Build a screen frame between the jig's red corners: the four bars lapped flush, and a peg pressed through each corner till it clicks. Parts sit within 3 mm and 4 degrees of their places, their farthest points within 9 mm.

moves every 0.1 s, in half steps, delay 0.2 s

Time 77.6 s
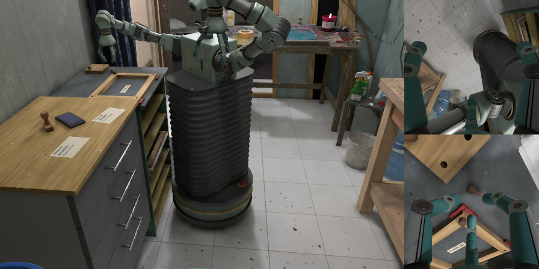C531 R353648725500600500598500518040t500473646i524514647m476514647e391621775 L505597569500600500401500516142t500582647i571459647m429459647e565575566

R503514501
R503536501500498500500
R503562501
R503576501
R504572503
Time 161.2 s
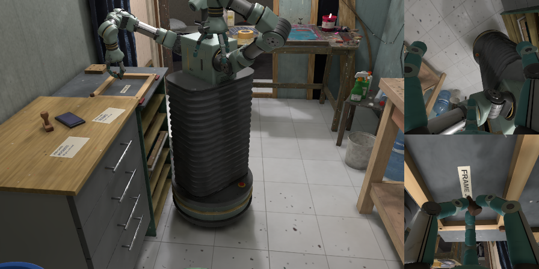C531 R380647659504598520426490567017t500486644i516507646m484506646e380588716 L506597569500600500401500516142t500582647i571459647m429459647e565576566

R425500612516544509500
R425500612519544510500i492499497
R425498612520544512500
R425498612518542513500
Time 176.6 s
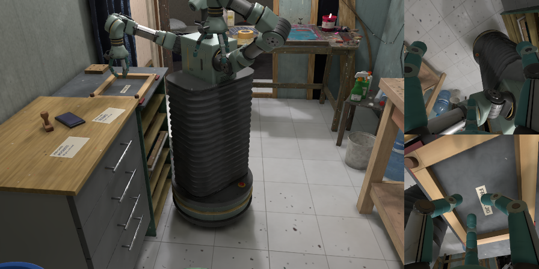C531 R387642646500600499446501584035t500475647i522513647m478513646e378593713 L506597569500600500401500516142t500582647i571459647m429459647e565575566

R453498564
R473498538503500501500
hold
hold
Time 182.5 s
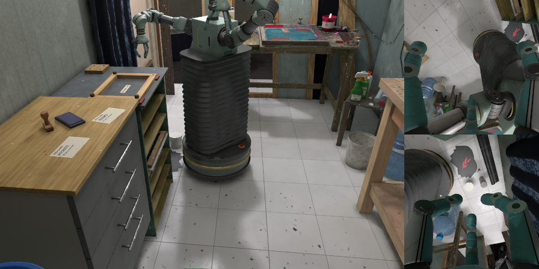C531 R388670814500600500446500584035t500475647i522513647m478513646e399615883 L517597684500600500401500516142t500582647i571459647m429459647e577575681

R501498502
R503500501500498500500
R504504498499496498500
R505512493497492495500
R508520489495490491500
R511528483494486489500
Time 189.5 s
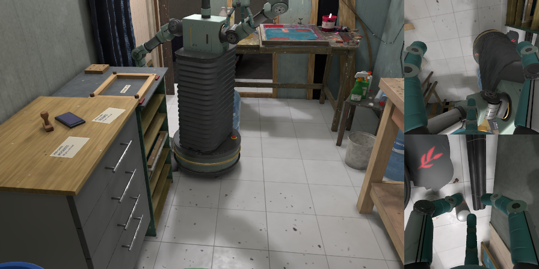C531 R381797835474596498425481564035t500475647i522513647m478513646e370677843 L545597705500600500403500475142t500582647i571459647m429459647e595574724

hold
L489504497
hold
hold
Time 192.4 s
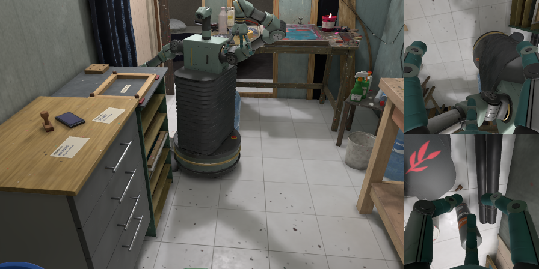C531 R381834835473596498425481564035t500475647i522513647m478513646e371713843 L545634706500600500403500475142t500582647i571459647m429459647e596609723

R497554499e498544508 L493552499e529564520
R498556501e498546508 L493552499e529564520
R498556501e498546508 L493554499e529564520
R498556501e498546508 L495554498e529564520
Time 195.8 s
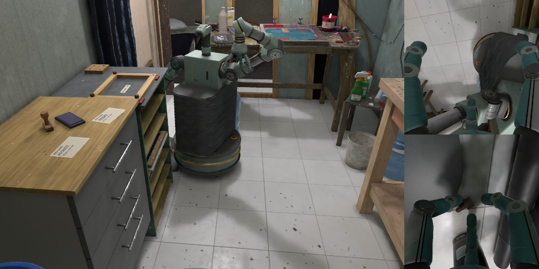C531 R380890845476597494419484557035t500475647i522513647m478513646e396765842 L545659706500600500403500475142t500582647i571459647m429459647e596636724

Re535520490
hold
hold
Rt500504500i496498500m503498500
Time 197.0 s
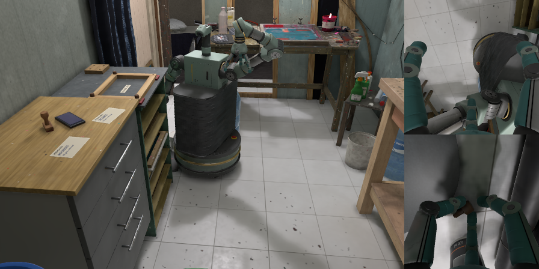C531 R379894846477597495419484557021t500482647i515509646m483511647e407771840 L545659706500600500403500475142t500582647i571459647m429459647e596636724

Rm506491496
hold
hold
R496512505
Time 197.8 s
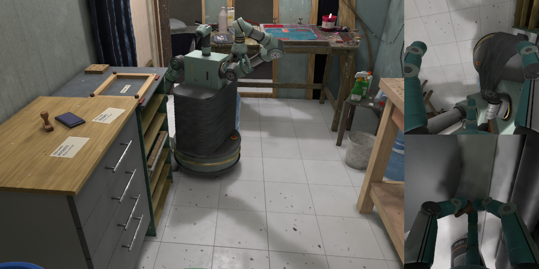C531 R379894846477597495419484557014t500483646i509505643m485511646e404770841 L545659706500600500403500475142t500582647i571459647m429459647e596636724

R530484484e444464501
R535488481
R531490481
R520496487
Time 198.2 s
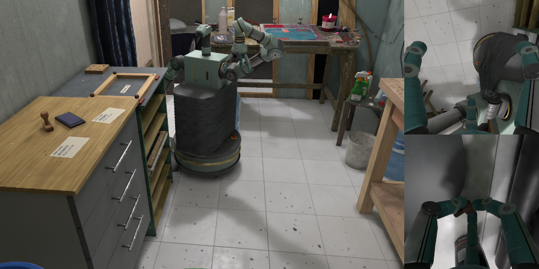C531 R382889843478597494419485557014t500483646i508505643m485510646e395764843 L545659706500600500403500475142t500582647i571459647m429459647e596636724

hold
hold
R500506500499500498500
hold
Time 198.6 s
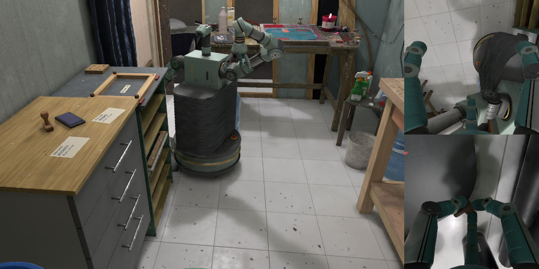C531 R386887841478597494419485557014t500483646i508505643m484510646e392762842 L545659706500600500403500475142t500582647i571459647m429459647e596636724

hold
hold
R497502499 L493498499
R497494499e492480502 L493490499e528500519
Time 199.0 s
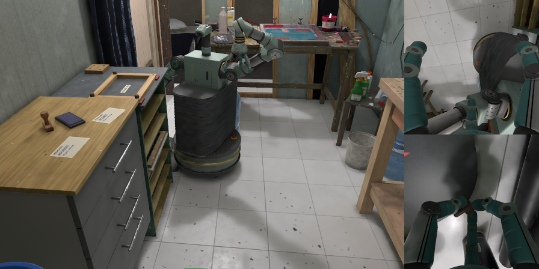C531 R386887841478597494419486557014t500483646i508505643m484510646e391762842 L545659706500600500403500475142t500582647i571459647m429459647e596636724

R497484499e495470503 L496478500e528490519
R498472501e497458504 L496466500e530478518
R501462502e494448506 L496458500e530470518
R500452500e488438507 L495448498e528460521
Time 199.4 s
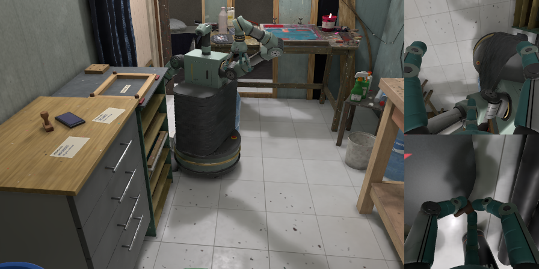C531 R386885841478597494419486557014t500483646i508505643m484510646e391760842 L545656706500600500403500475142t500582647i571459647m429459647e595634724

R498442501e480430509 L495438498e526450527
R498446501e484434509 L495442498e527454524
R498448501e486436508 L493444499e527456524
R498456501e494442506 L495454498e530464518
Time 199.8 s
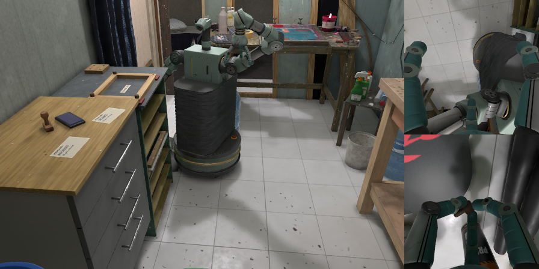C531 R386875841478597494419486557014t500483646i508505643m484510646e390751842 L545646706500600500403500475142t500582647i571459647m429459647e595625725

R497456499e494442506 L495452498e531464519
R498454501e494442506 L495452498e531462519
R498452501e492438507 L495448498e530460522
R498454501e494440506 L493450499e531462519
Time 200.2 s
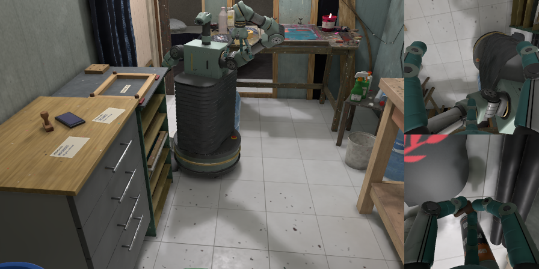C531 R386865841478597494419486557014t500483646i508505643m484510646e390741842 L545637706500600500403500475142t500582647i571459647m429459647e595615725

R497454499e494440506 L495450498e531462519
R497456499e497442506 L495454498e533464518
R497454499e495440507 L495452498e532462521
R498454501e495440507 L494450501e532460521
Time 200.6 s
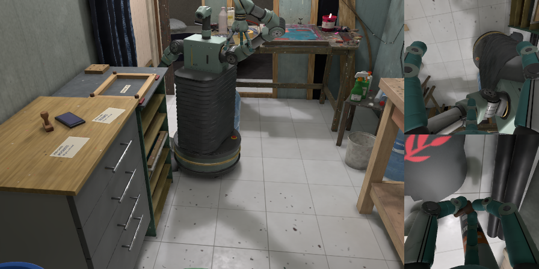C531 R387856841478597494419486557014t500483646i508505643m484510646e389732842 L545627706500600500403500475142t500582647i571459647m429459647e595606725

R498454501e495440507 L493448499e530460522
R498454501e493440508 L493448499e532460521
R498456501e495442507 L495452498e532462521
R498456501e495444507 L495454498e535464522
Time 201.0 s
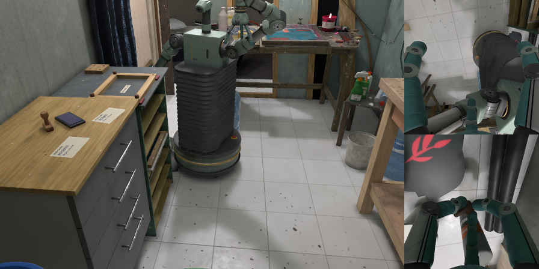C531 R386846841478597493419486557014t500483646i508505643m484510646e390723842 L545618706500600500403500475142t500582647i571459647m429459647e595596725

R498456501m505490496e494442506 L495454498e533464523
R498456501e494444506 L493454499e533464523
R498456501e495444507 L493452499e533464523
R497456499e495442507 L493450499e533462523
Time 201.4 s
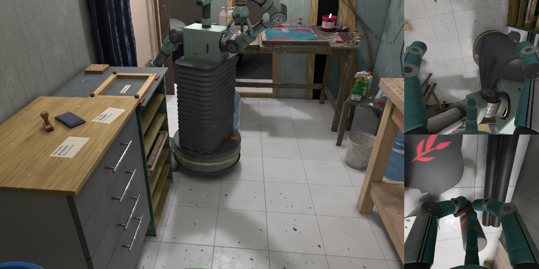C531 R387837841478597494419486557014t500483647i508505643m484510646e390713842 L545609706500600500403500475142t500582647i571459647m429459647e595587725

R497458499e497444506 L495452498e535464522
R498464501e503450505 L495460498e537470518
R498474501e507460505 L495470498e538482516
R498486501e506472506 L493482499e536492517
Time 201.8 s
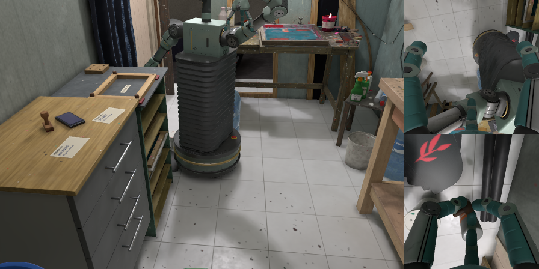C531 R386828841478597494419486557014t500483647i508505643m484510646e390704842 L545600706500600500403500475142t500582647i571459647m429459647e594578724

hold
hold
hold
hold
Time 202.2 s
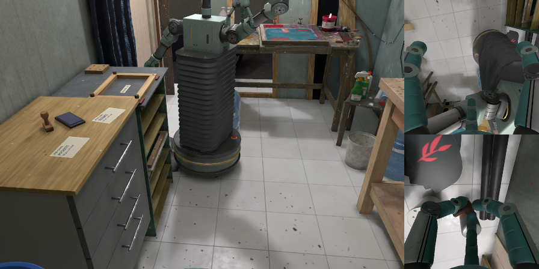C531 R386825840478597494419486557014t500483647i508505643m483510646e392700841 L545597706500600500403500475142t500582647i571459647m429459647e595574723

hold
hold
B500501498
B499504489
B497509474
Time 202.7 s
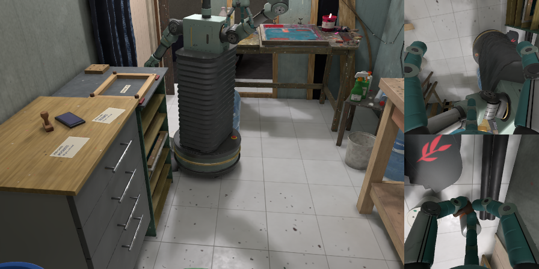C531 R386825841478597494419486557014t500483647i508505643m483510646e392700842 L545597706500600500403500475142t500582647i571459647m429459647e595574723

B496515458
R501502502 B496520445
B496523437
L516500500 B495525432
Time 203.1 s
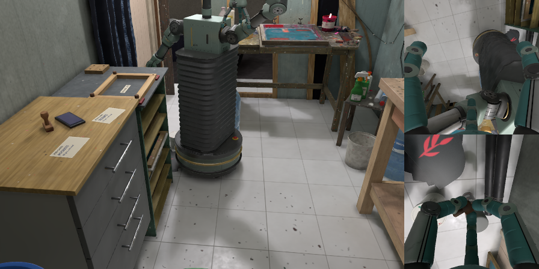C531 R393826848479598495423486562014t500483647i508505643m483510646e398700849 L539597702501600500402500482142t500582647i571459647m429459647e593574716

R505492502 B493527431
B492526434
B493522442
B494517454
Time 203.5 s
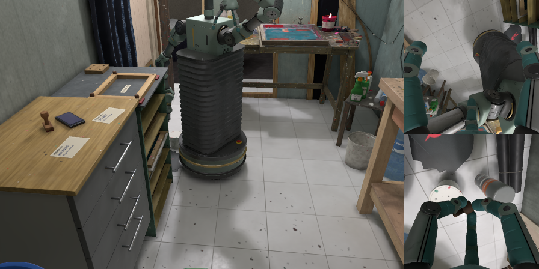C531 R412826864478598500437486576014t500483647i508505643m483510646e417699865 L527597691500600500400500501142t500582647i571459647m429459647e587576697

B496511469
L496496505 B499505486
R498500501
hold
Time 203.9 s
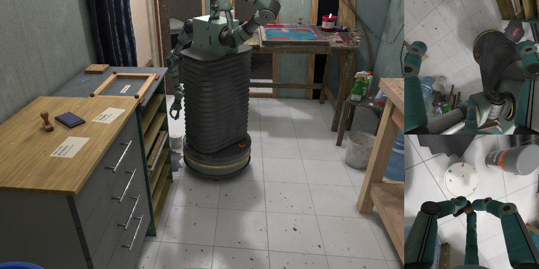C531 R430826873478597503448486585014t500483647i508505643m483510646e434699874 L520597686500600500401500516142t500582647i571459647m429459647e578575683

hold
Rm507492496
hold
hold
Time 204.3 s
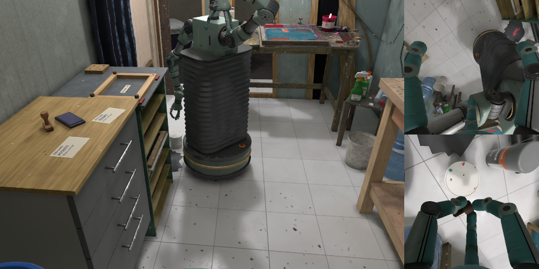C531 R430826873478597503449486585014t500483647i508505643m483510646e434699874 L519597686500600500401500516142t500582647i571459647m429459647e578575683

hold
hold
R491494480494504497500
R479488454487506493500
R464480422479512491500
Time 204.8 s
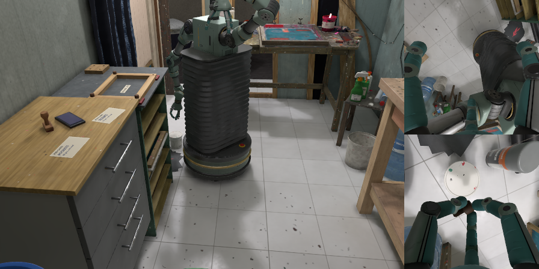C531 R430826873478597503449486585014t500483647i508505643m484510646e434699874 L519597686500600500401500516142t500582647i571459647m429459647e578575683

R454472400473514488500
R447466387469516485500
R446462384467516482500
R446456381468516479500
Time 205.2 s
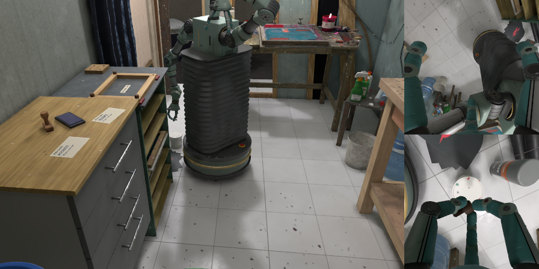C531 R425823862483598494454497589014t500483647i508505643m484510646e429696873 L519597686500600500401500516142t500582647i571459647m429459647e578575683

R447450383470516478500
R449442386472514479500
R453434389474512478500
R453426393476510477500
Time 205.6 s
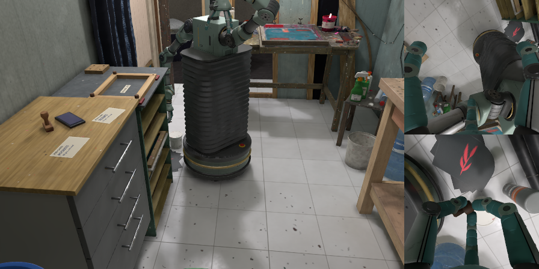C531 R415816841493597476464519591014t500483647i508505643m484510646e420691870 L519597686500600500401500516142t500582647i571459647m429459647e578575683

R455420397477508474500
R458412402481506474500
R461406407483506473500
R460398415486504474500
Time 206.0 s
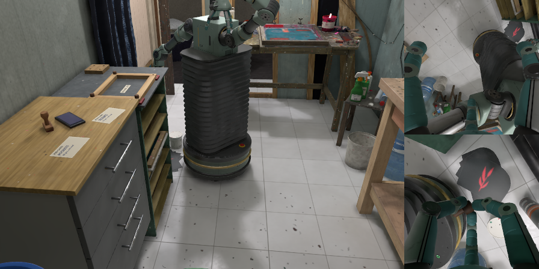C531 R408804821504593462474537589014t500483647i508505643m484510646e410683865 L519597686500600500401500516142t500582647i571459647m429459647e578575683

R464392422487504473500
R465384428493502474500
R469380435497500474500
R469376444500500475500
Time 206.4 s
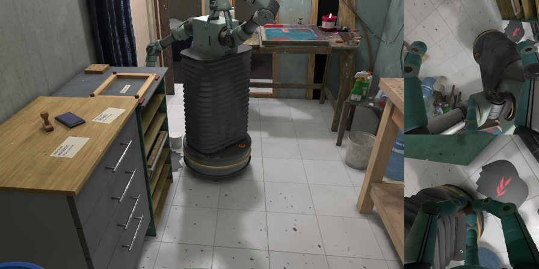C531 R401787805518587454484549586014t500483647i508505643m484510646e399671859 L519597686500600500401500516142t500582647i571459647m429459647e578575683

R472372454504498475500e460404472
R472366465508500477500e466402480
R472364474512500480500e475400491
R473362485518500483500e481404499
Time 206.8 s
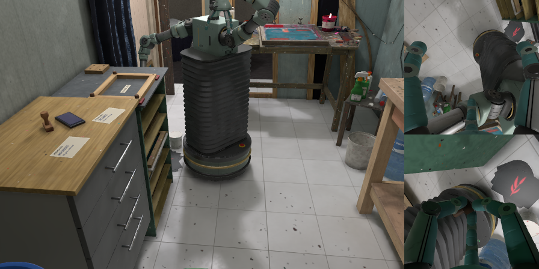C531 R396766794531583453492551585014t500483647i508505643m484510646e390654853 L519597686500600500401500516142t500582647i571459647m429459647e578575683

R474362494522502486500e489410513
R473362505526504490500e495410521
R474364514528508494500e504414528
R474362523532512496500e508420535
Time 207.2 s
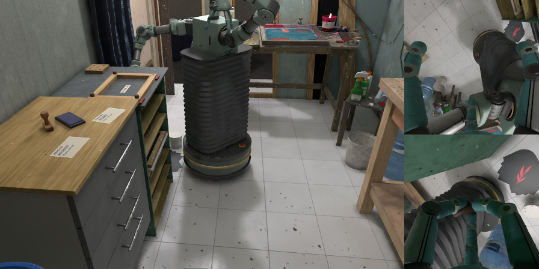C531 R391742791539583461497544590014t500483647i508505643m484510646e387637853 L519597686500600500401500516142t500582647i571459647m429459647e578575683

R475364530534516500500e512430539
R475366534537520505500e517436543
R477368533538524511500e517440536
R481370524539532517500e517448532
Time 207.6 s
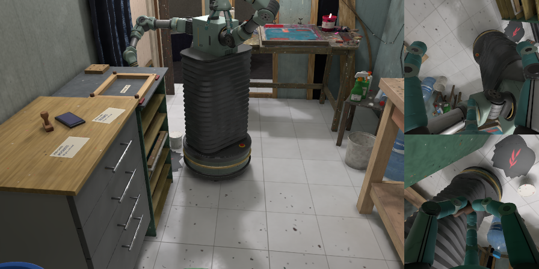C531 R386718794539588474505526596014t500483647i508505643m484510646e388622860 L519597686500600500401500516142t500582647i571459647m429459647e578575683

R486372512540538524500e512454514
R491378500539544529500e507460501
R493384492536546533500e504450482
R491382484534546536500
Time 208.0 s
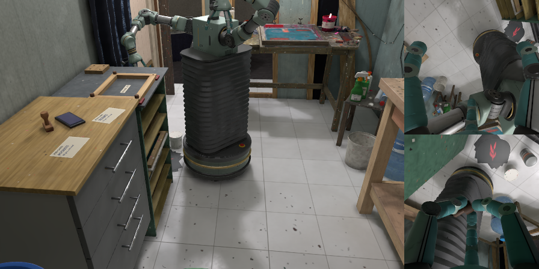C531 R382696799527596489521505598014t500483647i508505643m484510646e391612866 L519597686500600500401500516142t500582647i571459647m429459647e578575683

R488378479531544536500
R483374473524538530500
R478376469518530524500
R477396471511520517500
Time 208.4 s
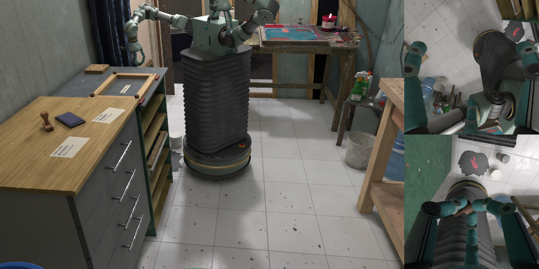C531 R380675798506600505547493588014t500483647i508505643m484510646e392602862 L519597686500600500401500516142t500582647i571459647m429459647e578575683

R480420477
R489454488502504504500
R494478497
hold
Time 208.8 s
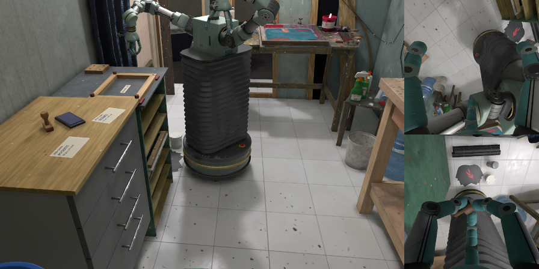C531 R376656793495599513560493579014t500483647i508505643m484510646e394589853 L519597686500600500401500516142t500582647i571459647m429459647e578575683

hold
R501498502
hold
hold
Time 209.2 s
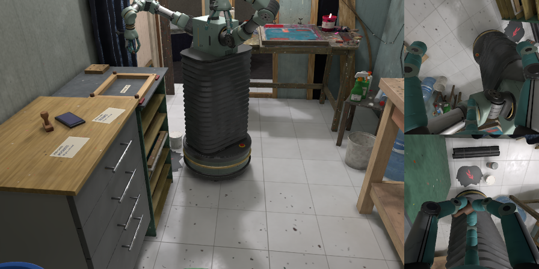C531 R375654792495599513561493579014t500483647i508505643m484510646e395588852 L519597686500600500401500516142t500582647i571459647m429459647e578575683

hold
R502498504
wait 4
B505505500
B513513500
B522522500
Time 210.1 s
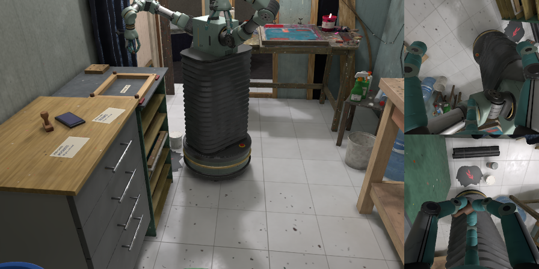C531 R375654792495599513561493579014t500483647i508505643m484510646e395588853 L519597686500600500401500516142t500582647i571459647m429459647e578575683

B531530500
B538537501
B542542501
B544545500
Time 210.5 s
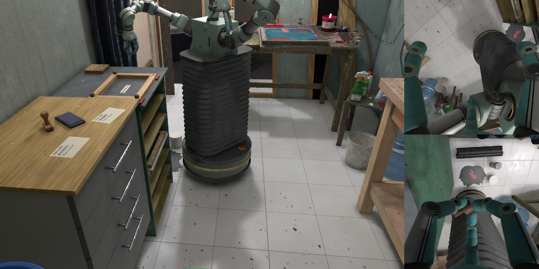C531 R373654781495599513561493579014t500483647i508505643m484510646e393588840 L517597675500600499401500516142t500582647i571459647m429459647e577576671

B545545500
B543543500
B539539501
B534534500
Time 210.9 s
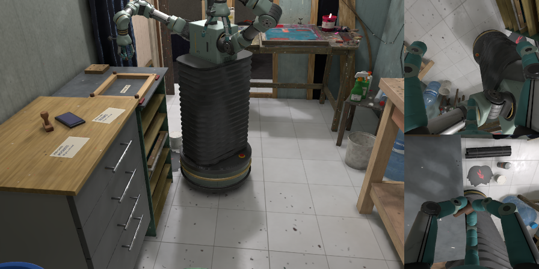C531 R370654753495599513560493579014t500483647i508505643m484510646e390588814 L514597647500600500401500516142t500582647i571459647m429459647e574575644

B528527500
B519519500
B509510501
hold
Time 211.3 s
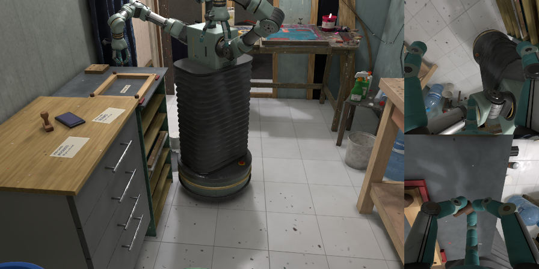C531 R367654731495599513560493579014t500483647i508505643m484510646e388588793 L512598625500600500401500516142t500582647i571459647m429459647e571575623

hold
hold
hold
hold
